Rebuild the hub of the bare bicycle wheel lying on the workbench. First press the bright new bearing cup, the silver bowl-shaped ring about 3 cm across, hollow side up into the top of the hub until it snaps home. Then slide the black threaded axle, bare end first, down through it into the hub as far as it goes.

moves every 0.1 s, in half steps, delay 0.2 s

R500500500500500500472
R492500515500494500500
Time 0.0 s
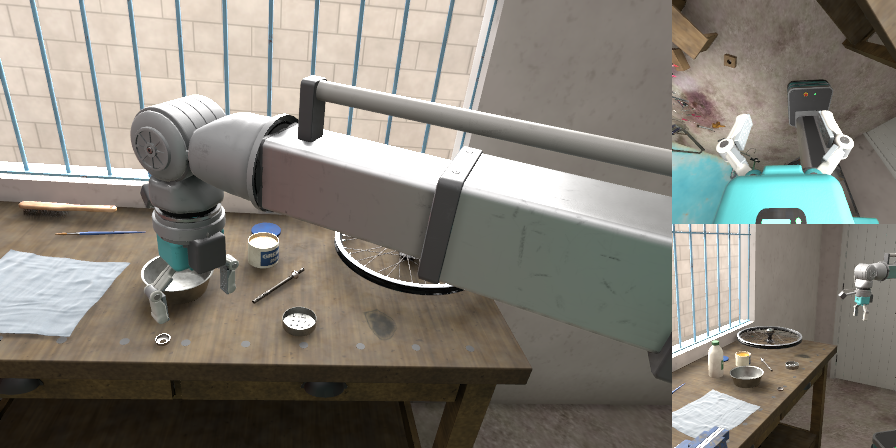C530 R468593345500600501572499570070e491544335

R480500537500486500500
R465500563500478500500
R453500580500472500500
R448500589500468500500
R448500591500466500500
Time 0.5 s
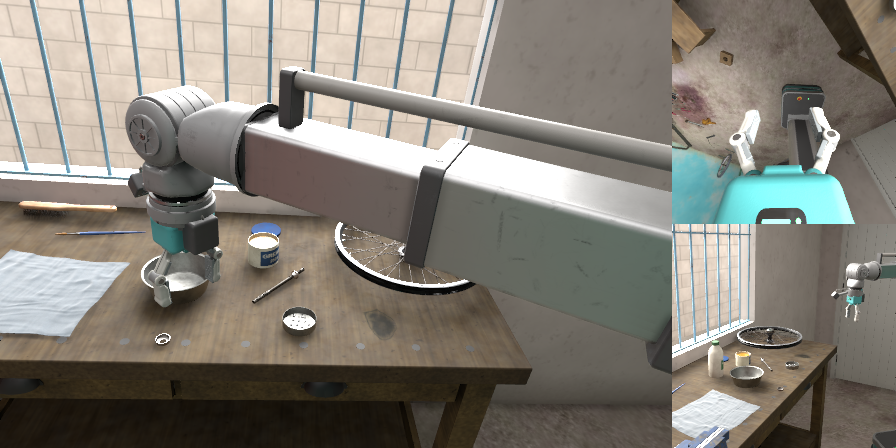C530 R462593355500600501562499578050e487544342

R450500591500464500500
R450500591500464500500
R448500591500464502500
R448500591500464502500
R448500589500464500500
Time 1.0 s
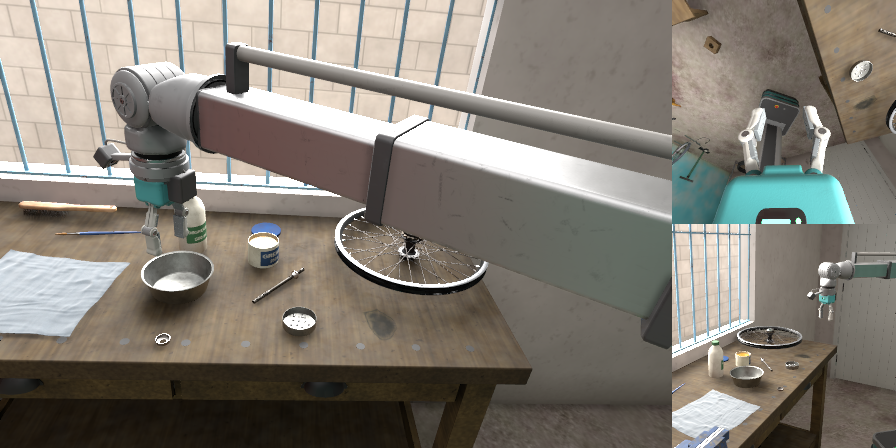C530 R447593382500600500530500595042e469544370

R450500589500466500500
R450500589500466502500
R452500588502464502500
R459500575502468500500
R466500556500476500500
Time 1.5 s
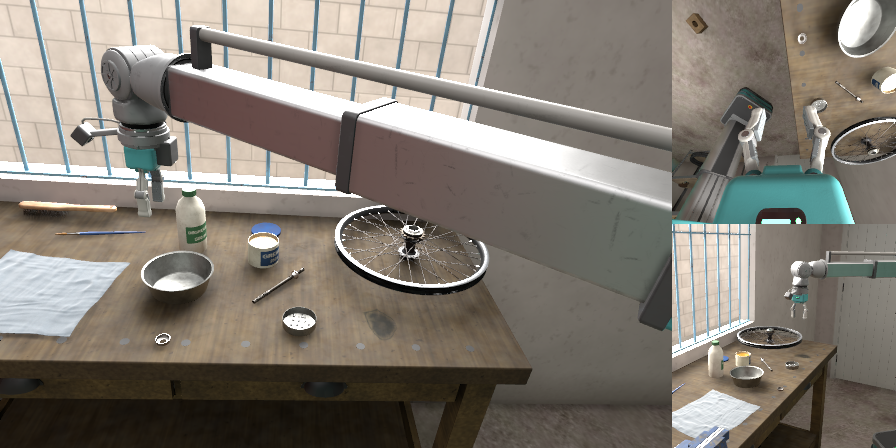C530 R434593404500600499500501600042e457544389

R480498533500486500500
R493498513
hold
hold
hold
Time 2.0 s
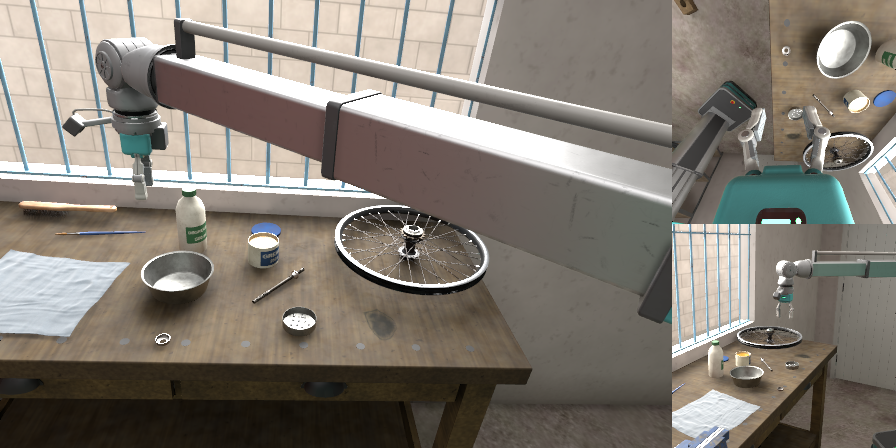C530 R428593415500600500484500599042e449544402

hold
hold
hold
R500500498
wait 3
R502502500
R502508500
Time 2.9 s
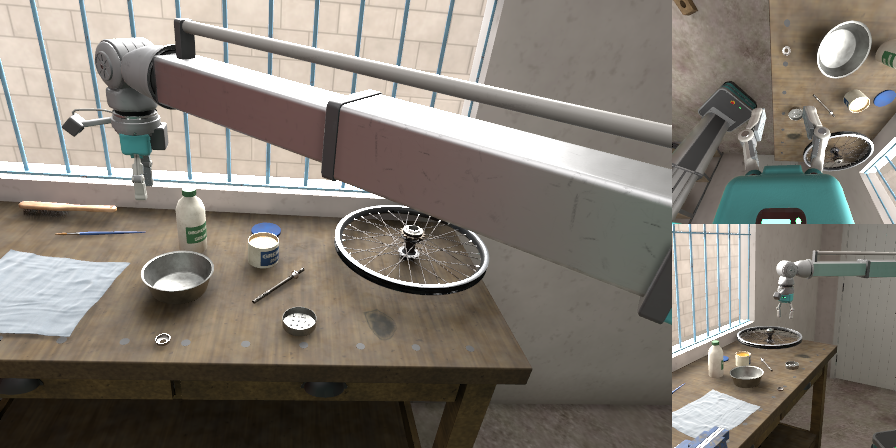C530 R428593415500600500485500599042e449544401

R500516500e502516500
R500524500e500524500
R500532500e500532500
R500540500e500538500
R500546500e500544500
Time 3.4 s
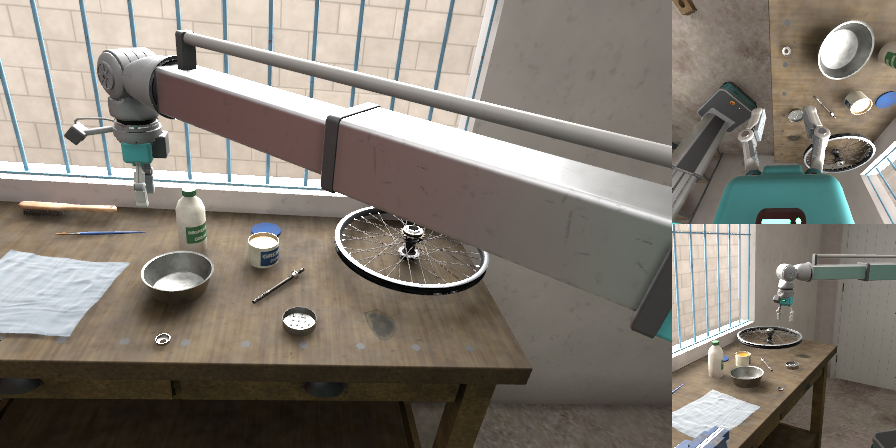C530 R428598415500600500485500599042e449549401

R500552500e500544500
R500556500e502544500
R500556500e502544500
R500558500e502544500
R500556500e502544500
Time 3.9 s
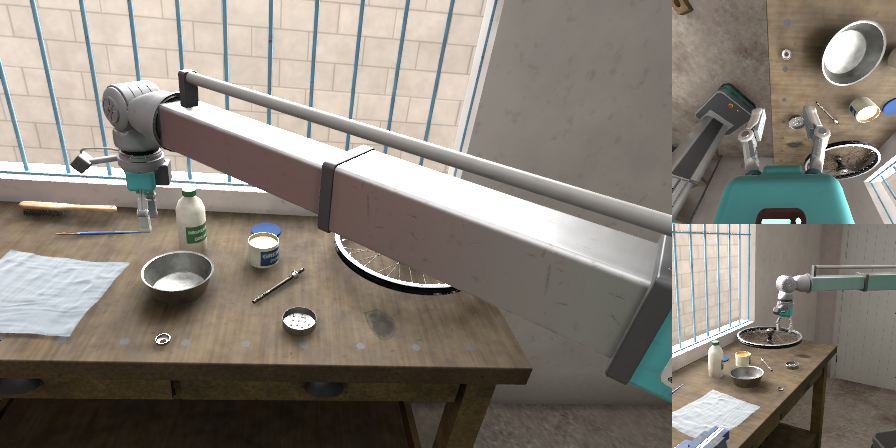C530 R428609415500600500485500599042e449559401

R502556500e502544500
R502554500e502544500
R500554500e500544500
R500556500e500544500
R500556498e500544498
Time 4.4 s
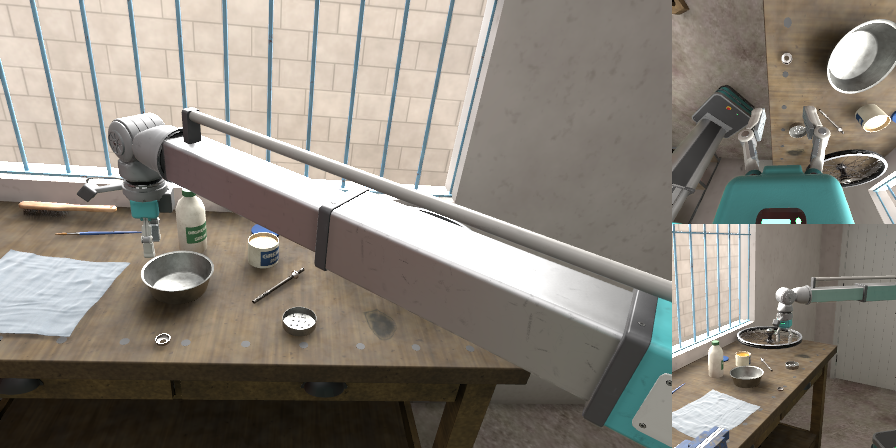C530 R428623415500600500485500599042e449574401

R500556498e500544498
R500556500e500544500
R500556500e502544500
R500556500e502544500
R500556500e502544500
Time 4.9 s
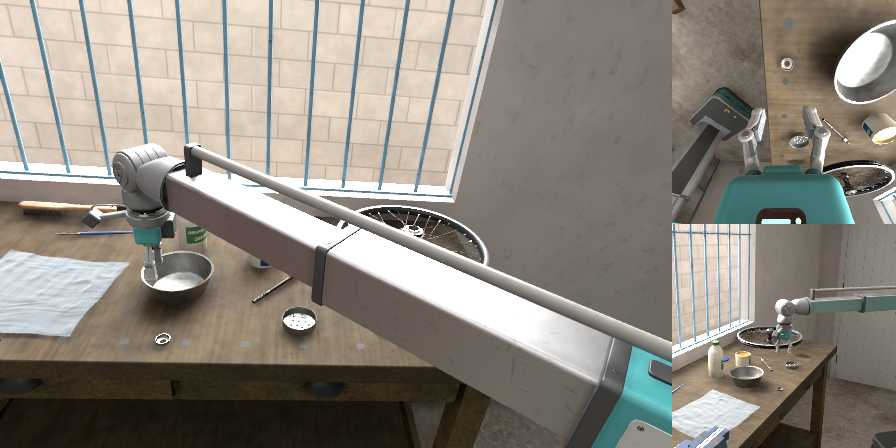C530 R428634415500600500485500599042e449584401

R500558500e502544500
R502556500e502544500
R502556500e502544500
R500556500e500544500
R500556500e500544500
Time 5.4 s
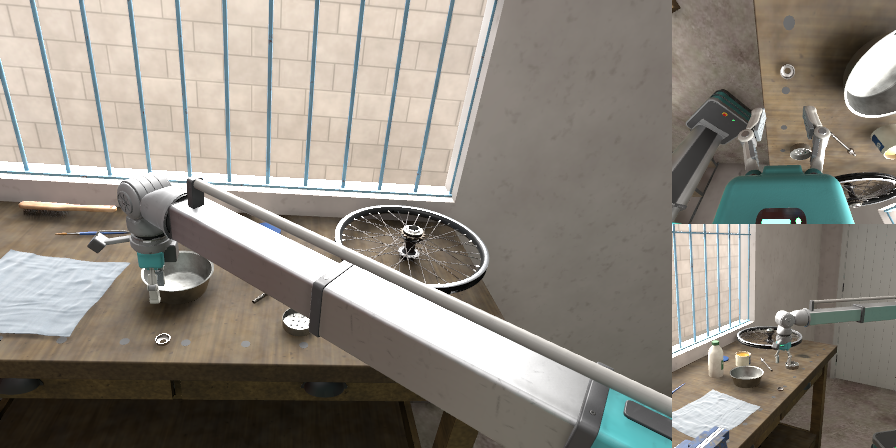C530 R428647415500600500485500599042e449597401

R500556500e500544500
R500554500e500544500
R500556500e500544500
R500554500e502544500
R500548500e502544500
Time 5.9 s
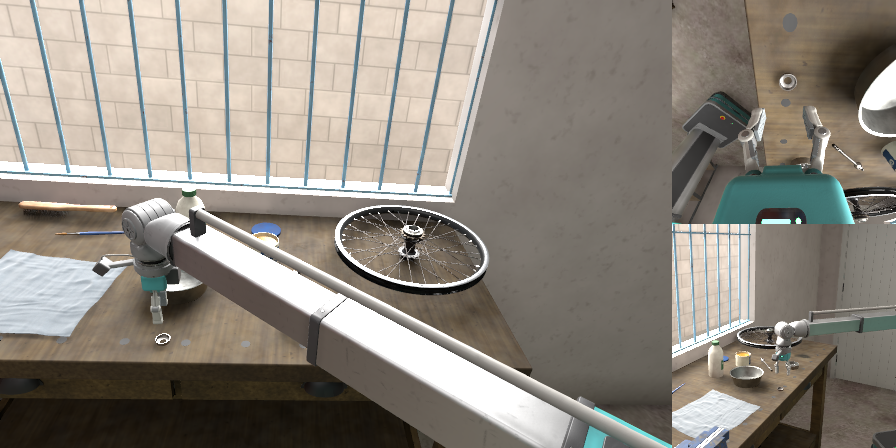C530 R428661415500600500485500599042e449612401

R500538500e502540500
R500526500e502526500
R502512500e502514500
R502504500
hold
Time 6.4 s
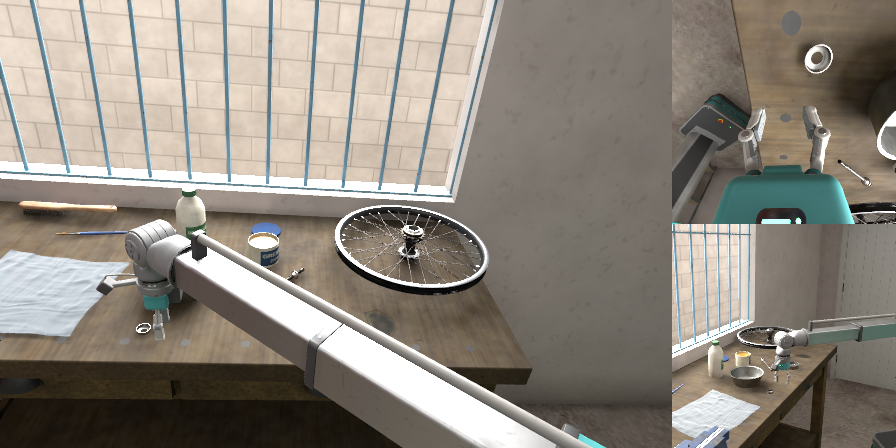C530 R428669415500600500485500599042e449620401

hold
R479498511
R456500523
R438500536
R430500541
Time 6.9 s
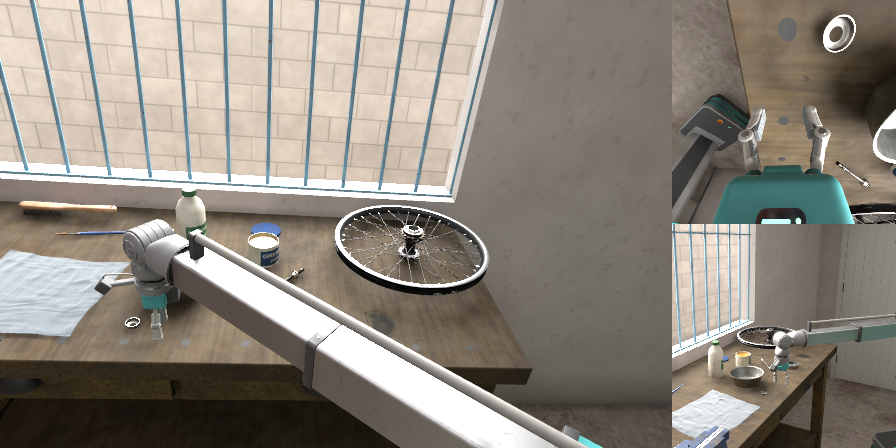C530 R425669416500600500485500599042e448621402

R438498536
R455500526
R479498513
hold
R500498500
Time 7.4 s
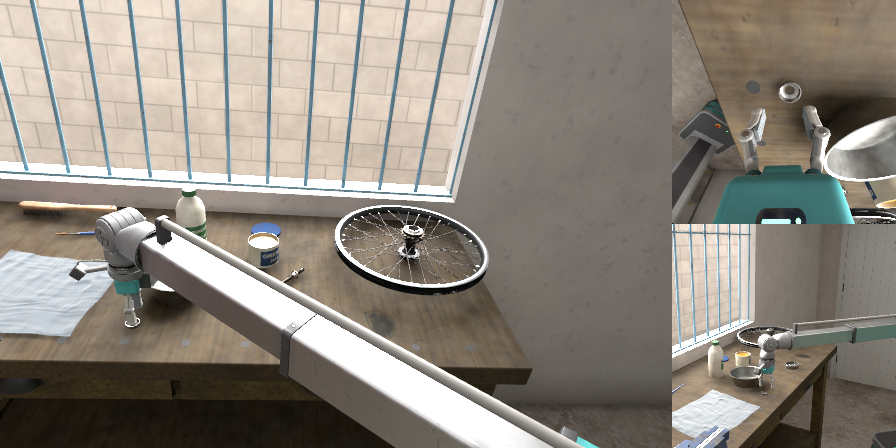C530 R410670425500600500485500599042e431621412

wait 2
R496498502
R493498505
R493500505
R494500503
hold
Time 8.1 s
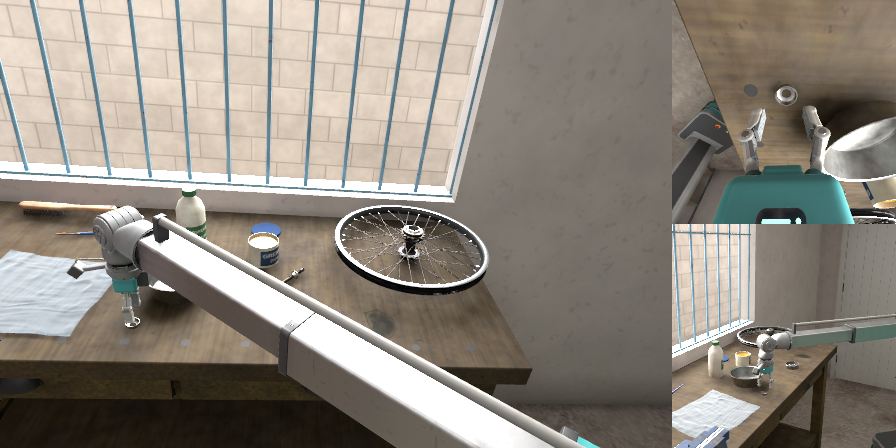C530 R409669426500600500485500599042e430621413

hold
R500500500
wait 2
R500504500
R500518500e500518500
R500530500e500532500
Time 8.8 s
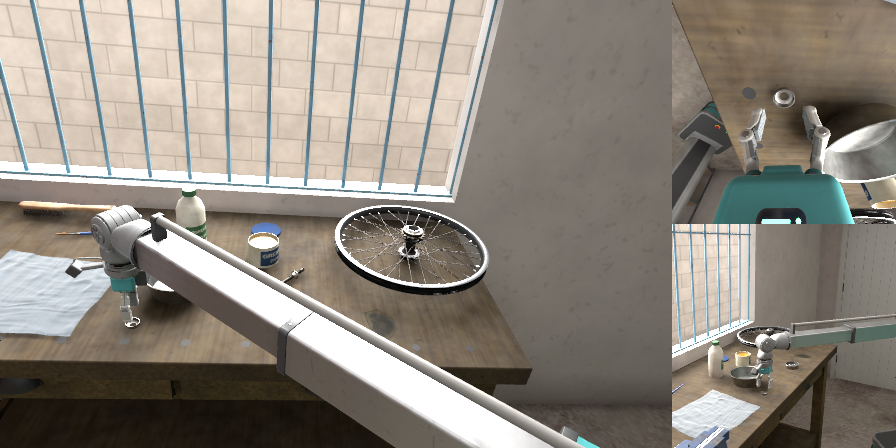C530 R408669426500600500485500599042e430621413

R500534500e502536500
R500526500e502526500
hold
hold
hold
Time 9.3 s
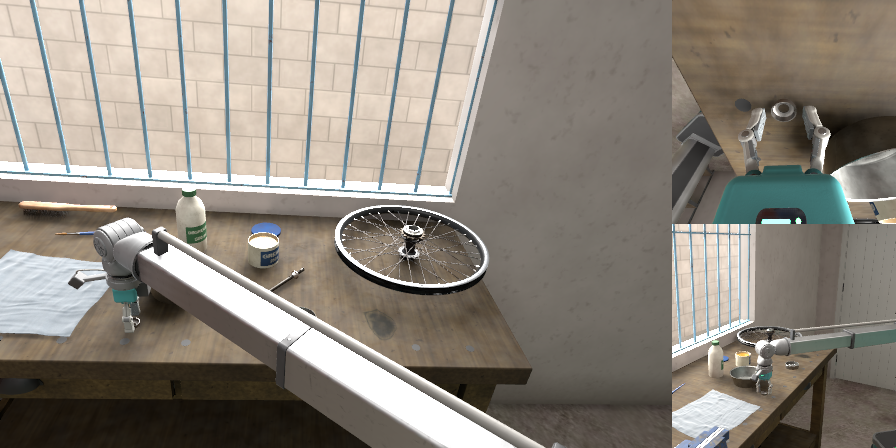C530 R408677426500600500485500599042e429628413

hold
R500500500500500500460
R500500500500500500460
R500500500500500500460
R500500500500500500461
hold
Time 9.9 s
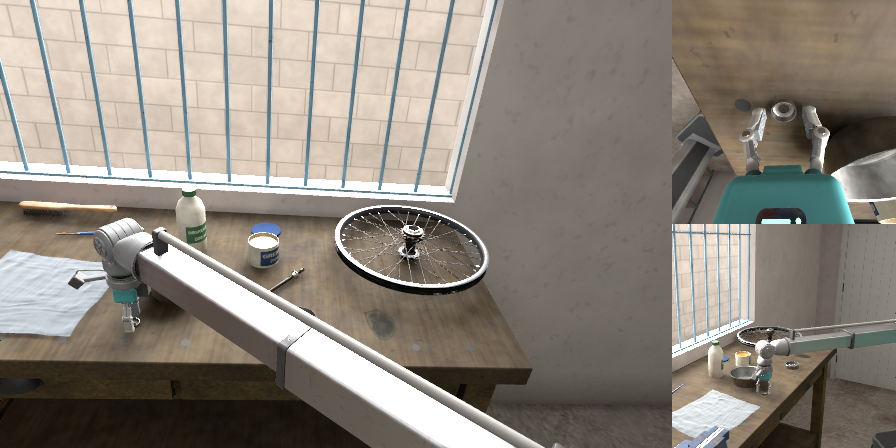C530 R408676426500600500485500599039e429628413

hold
hold
hold
hold
hold
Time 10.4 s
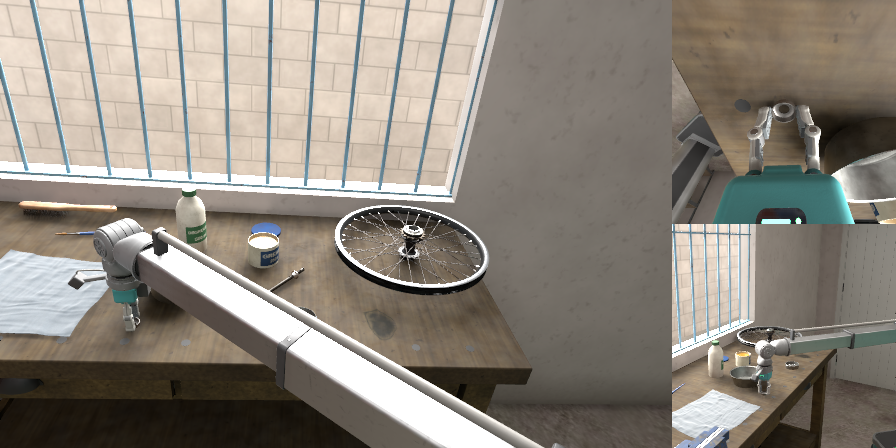C530 R408676426500600500485500599028e429628413

R502496500
R502488500e502490500
R500476500e502478500
R500462500e500466500
R500450498e500458498
R500440498e502456498
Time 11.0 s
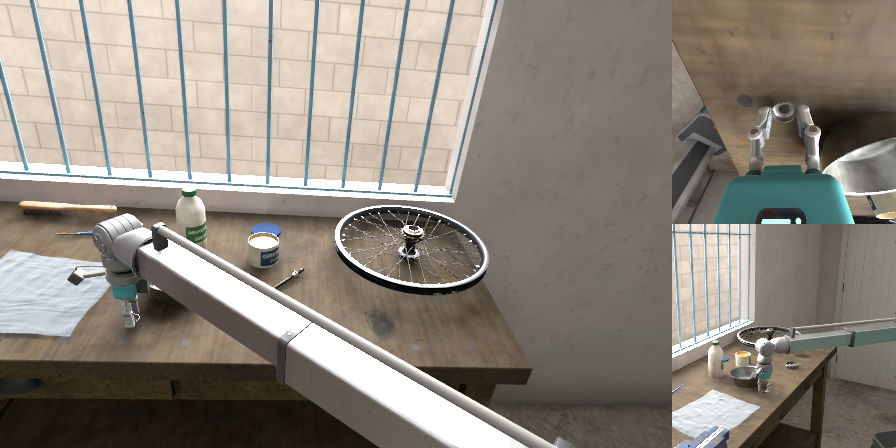C530 R408673427500600500485500599028e430625413

R500440500e502456500
R500442500e502456500
R502444500e502456500
R500442500e502456500
R500444500e502456500
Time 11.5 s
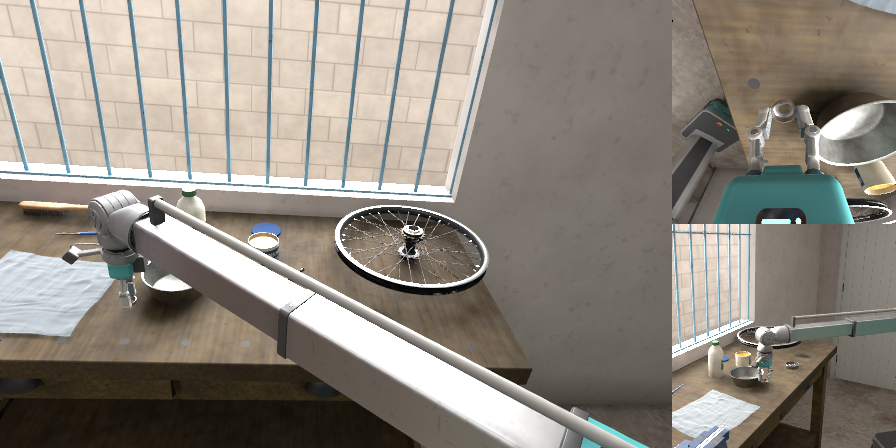C530 R408659426500600500485500599028e430610413

R500442500e502456500
R502444500e502456500
R500452500e502456500
R500466500e500466500
hold
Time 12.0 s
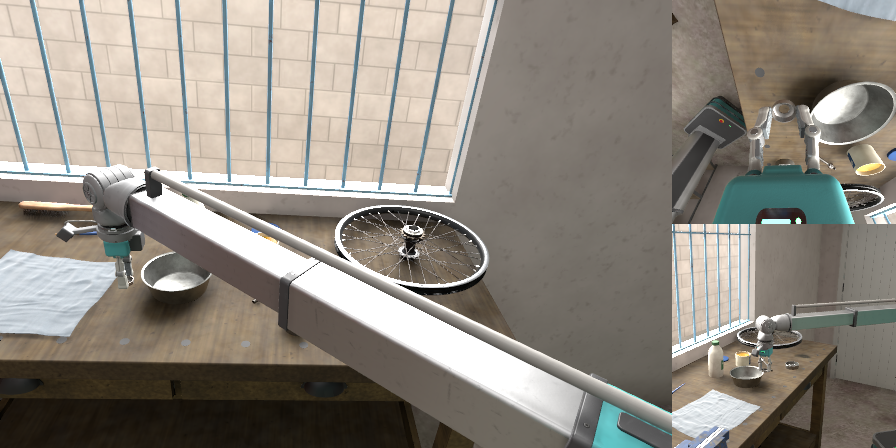C530 R408647426500600500485500599028e430598413

hold
hold
hold
R504498502
R525498511500502502500
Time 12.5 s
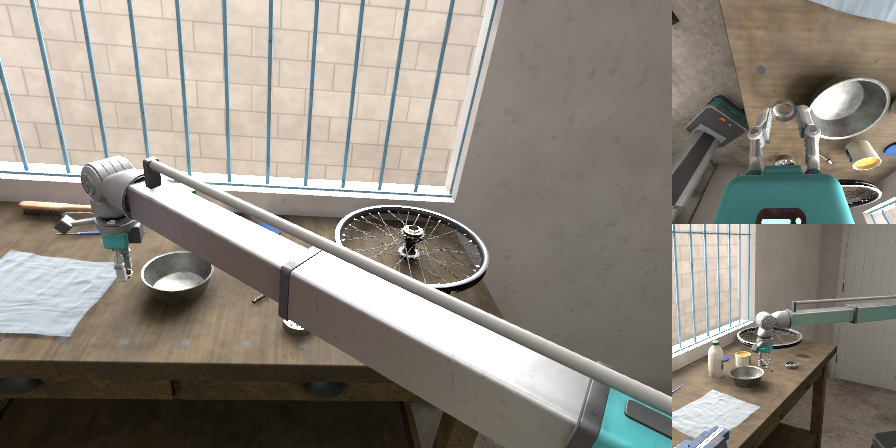C530 R408645426500600500485500599028e430596413

R549498526500504502500
R575498539498508504500
R590500546498510504500
R596500549500510504500
R596498549500510502500
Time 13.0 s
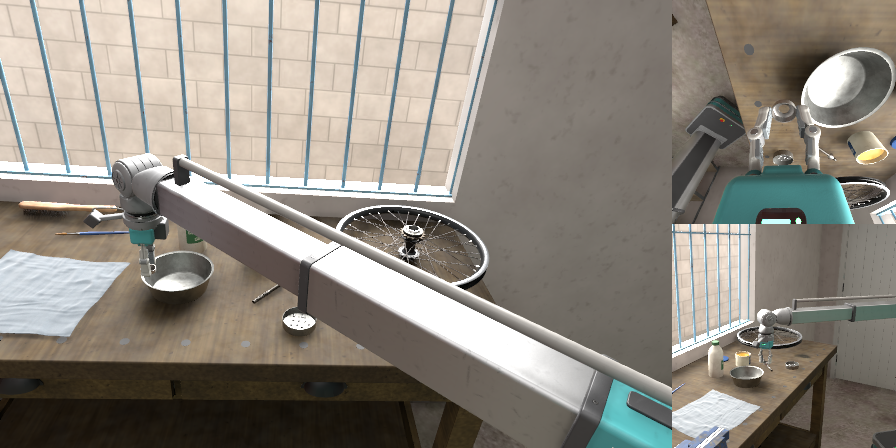C530 R423645434498600499490500600028e445596420

R595498551500512502500
R595500551500512504500
R595500551500510504500
R595498551500510502500
R595498551500512502500
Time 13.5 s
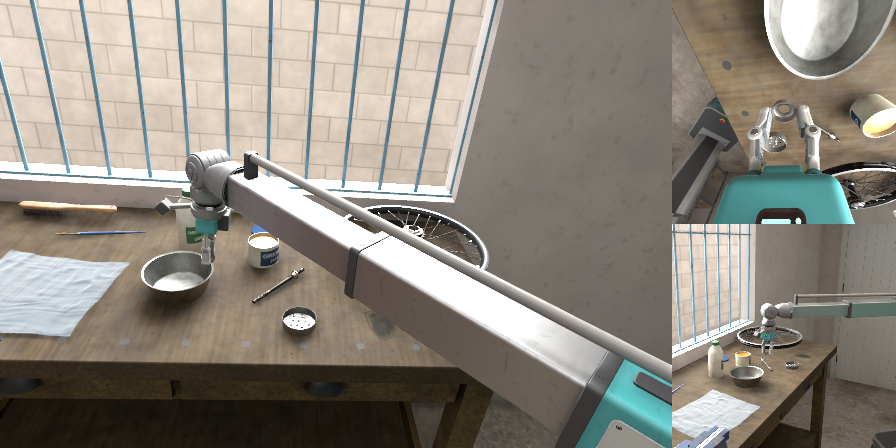C530 R449645448494600500500500600028e471596432

R595498551500512504500
R595500551500512504500
R593500551500512504500
R593500551500512502500
R595498553500512502500
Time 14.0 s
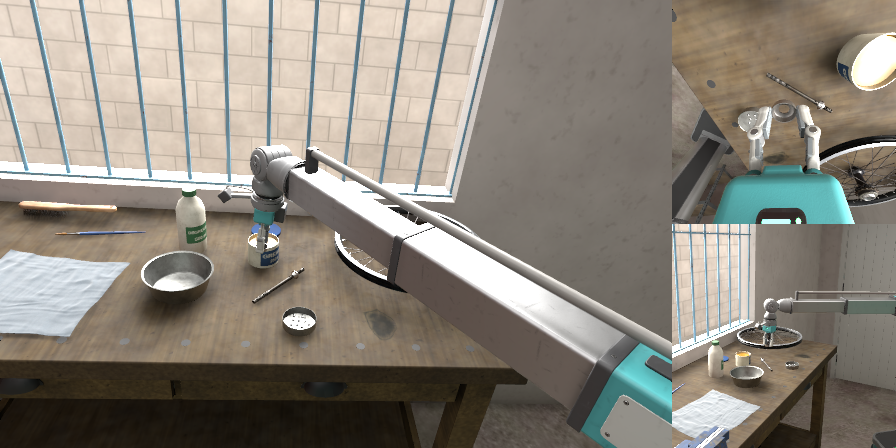C530 R475645463491600501511500599028e497596443

R595498553500514504500
R595498553502514504500
R593498551502512502500
R593498551500512502500
R593498553500512504500
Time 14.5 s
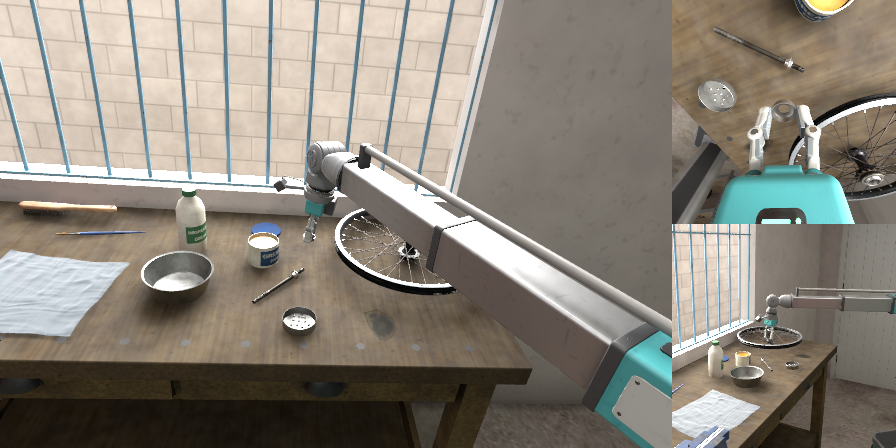C530 R499644476488599503522500597028e517596453

R593498553502512504500
R595498553502512502500
R593498553502512502500
R593498555500514504500
R593498553500514504500
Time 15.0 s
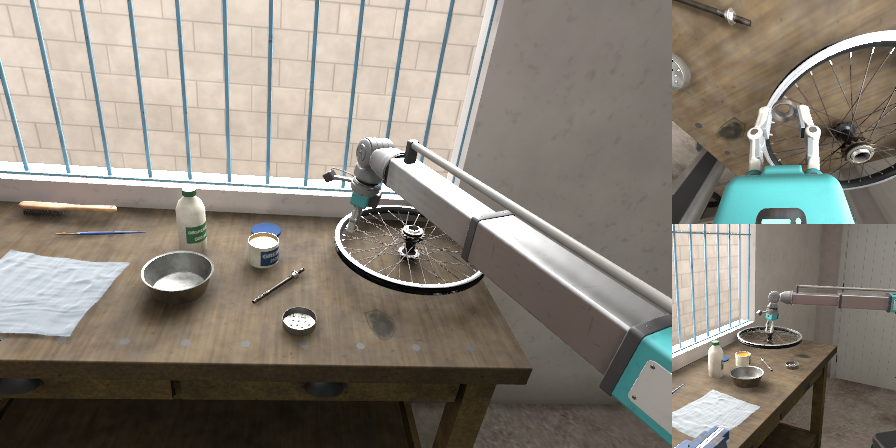C530 R525644490485599505533500594028e541596464

R593498553502512502500
R593498553502512502500
R593498555502512502500
R591498554502512502500
R573498542502510502500
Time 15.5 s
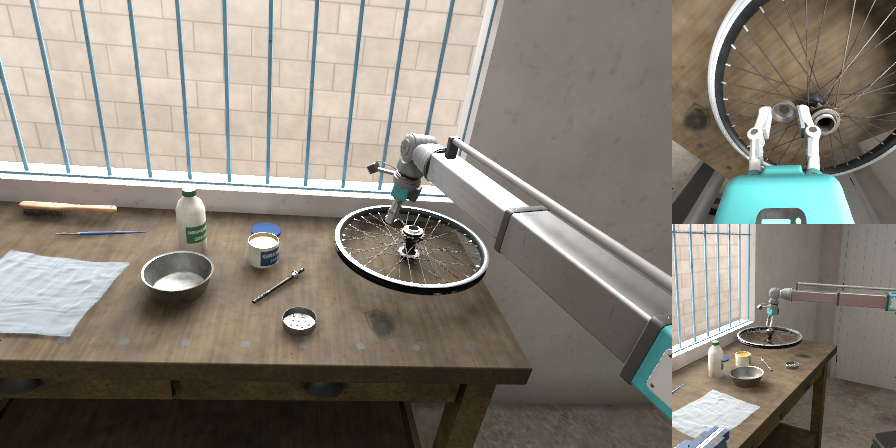C530 R553644507483598509546500589028e570596479

R552498530502506502500
R526498515
R509498505500502500500
hold
hold
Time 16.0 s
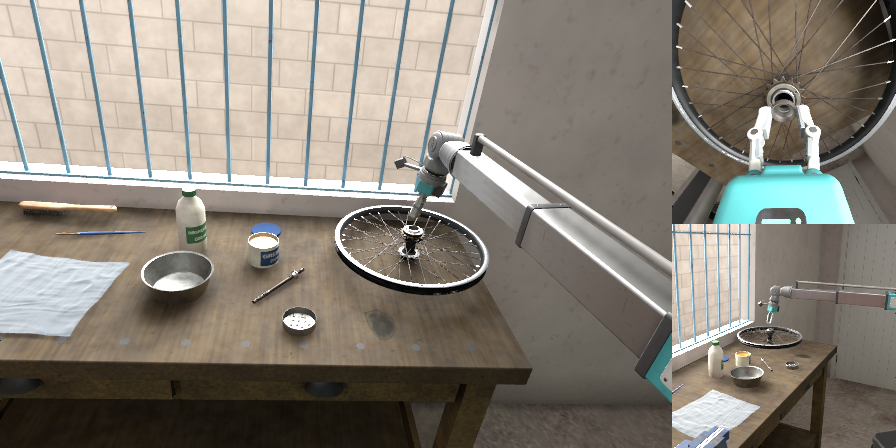C530 R565644514482598511550500587028e581596485

hold
hold
R502500496
R503500496
R503500496
hold
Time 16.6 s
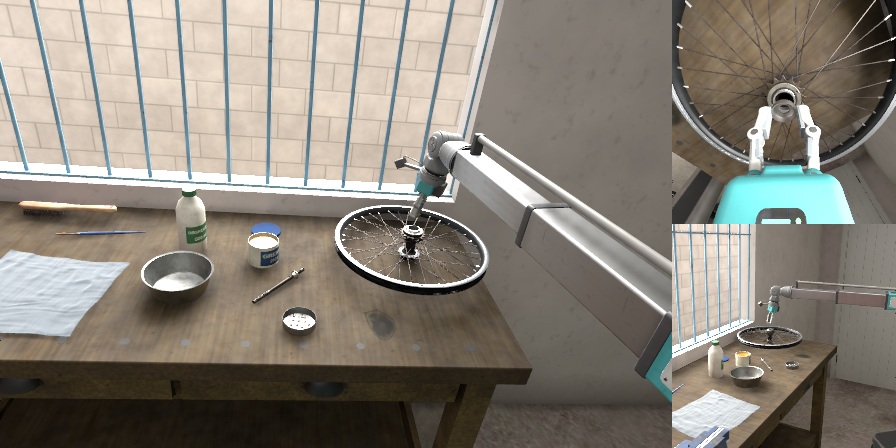C530 R565644513482598511551500586028e581596484

R502500498
hold
hold
hold
hold
hold
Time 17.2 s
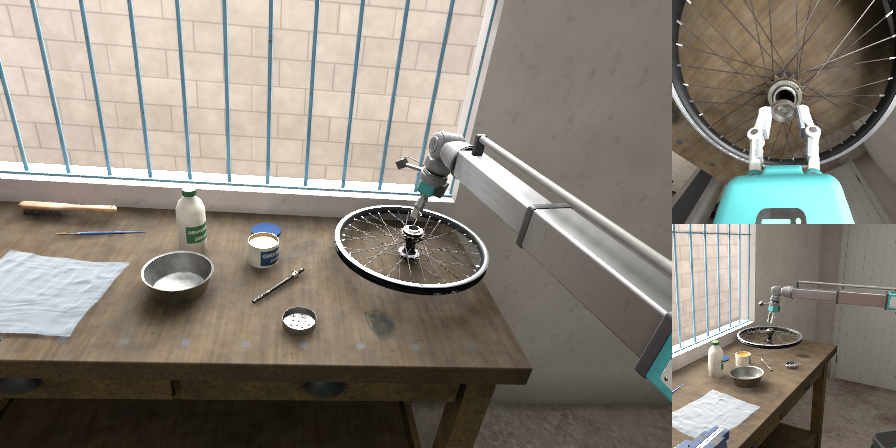C530 R566644513482598511551500586028e582596484

hold
hold
R500500500
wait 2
R500506500
R500518500e500520502
R500532500e500534502
R500540500e500540502
R500538500e500538502
R500524500e500524502
hold
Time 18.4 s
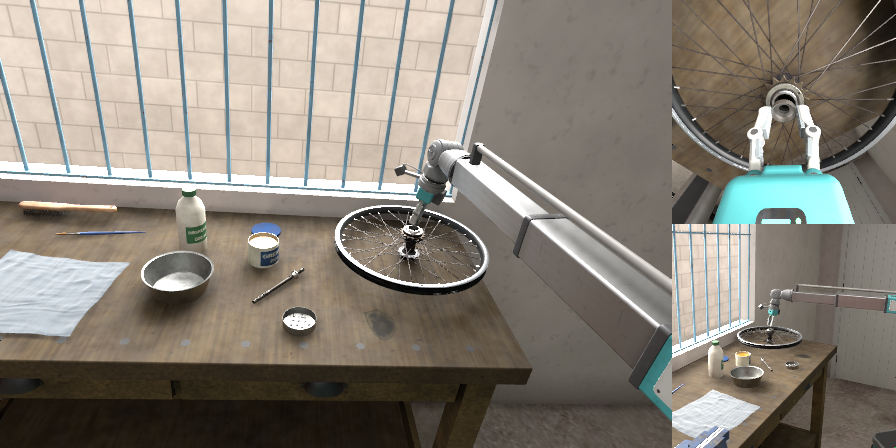C530 R565650513482598511551500586028e582602484

R500498500
hold
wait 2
R502498498
R504498498
R506500497
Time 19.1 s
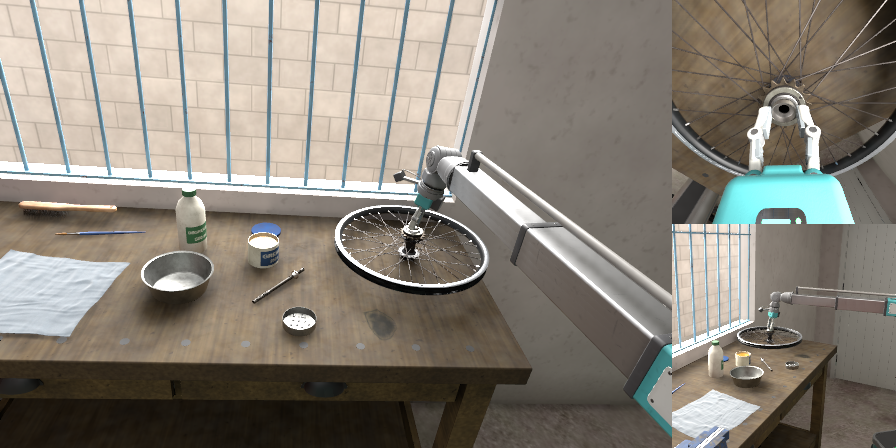C530 R565653513482598511551500586028e582605484

hold
R502500498498500496500
R502500498495500495500
R502502500495500495500
R502502500497500492500
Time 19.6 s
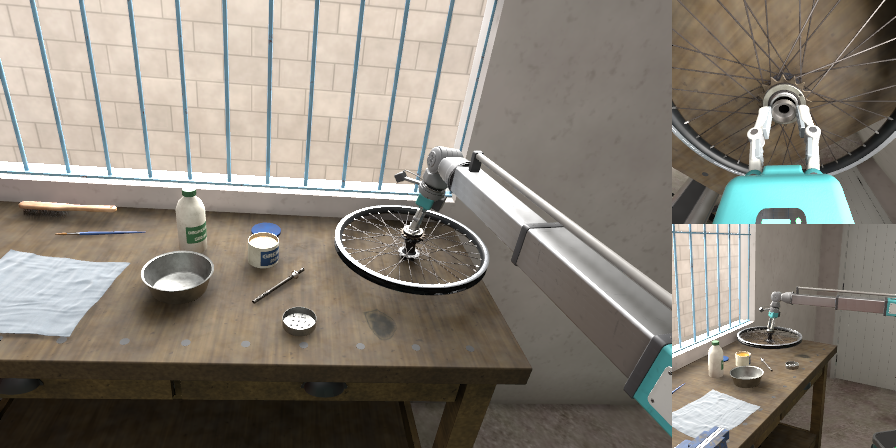C530 R566653513483598510551500586028e582605484

R500502500497500492500
R500502500495500493500
R500502500493500491500
R500502500495500491500
R500500500495500491500
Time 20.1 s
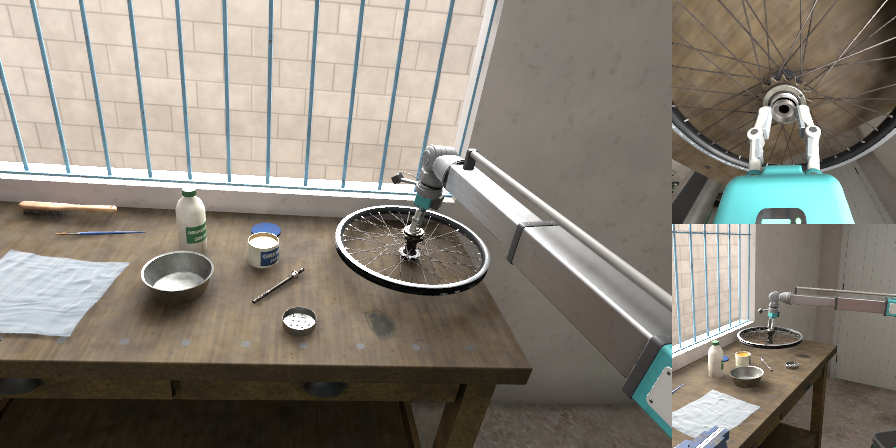C530 R566654513491599505551500586028e578605486

R498500500495500491500
R498500502495500491500
R498498500495500495500
hold
R500500500
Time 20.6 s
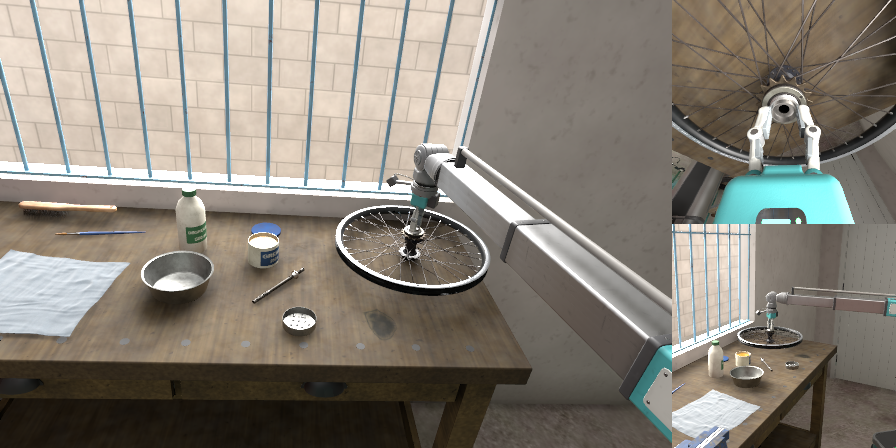C530 R566654513499600501551500586028e575605488

hold
hold
R500498500500500500510
R500498500500500500506
hold
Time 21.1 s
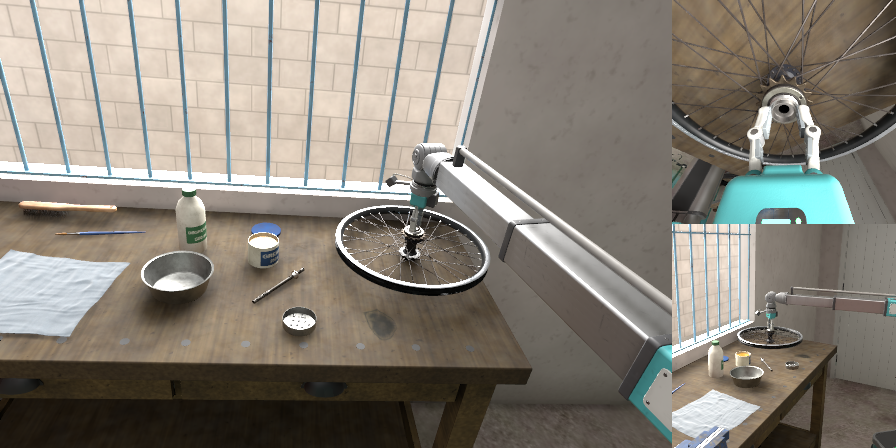C530 R566654513500600500551501586028e574605489

hold
R500500500
hold
hold
R500500500500500500466
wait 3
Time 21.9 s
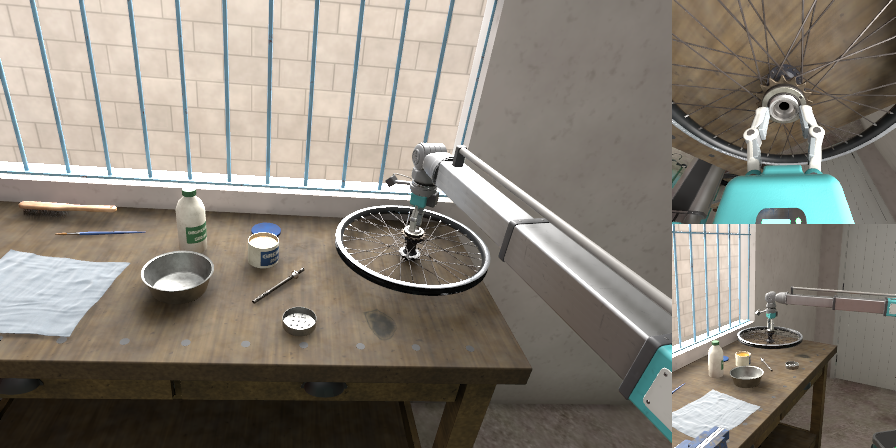C530 R566654513500600500551501586034e574605489

hold
hold
hold
hold
hold
